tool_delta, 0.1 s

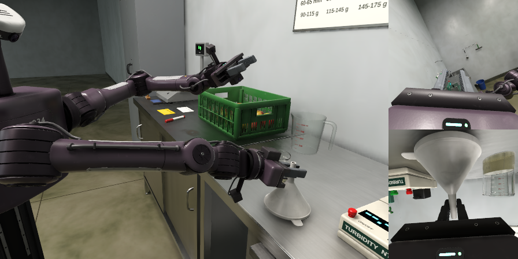R 255 299 546, 93 26 27, -28 1 96, 16. L 143 51 697, 34 -27 -90, -76 49 -43, 30. Camera 1307, 0 33 94, 100 1 0

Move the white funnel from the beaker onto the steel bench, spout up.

R508501502500500500495 L501500500
